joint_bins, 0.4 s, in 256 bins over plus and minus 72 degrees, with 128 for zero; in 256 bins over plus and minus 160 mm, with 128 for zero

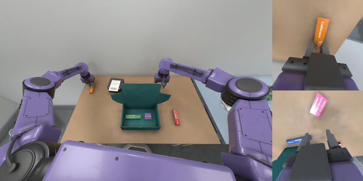R joints 99 22 67 73 -50 -87 66, 584 -108 115, 0 0 -100, 14 -99 0, 58. L joints 90 46 51 49 -42 -73 -151, 588 484 14, 0 0 -100, -23 97 0, 27. Torso joints 768. Base. Camera 122 10 674, 58 8 -81, 14 -99 0

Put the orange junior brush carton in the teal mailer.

128 128 128 128 128 128 128 157 143 135 125 144 125 121 136 65 128 128 128 128
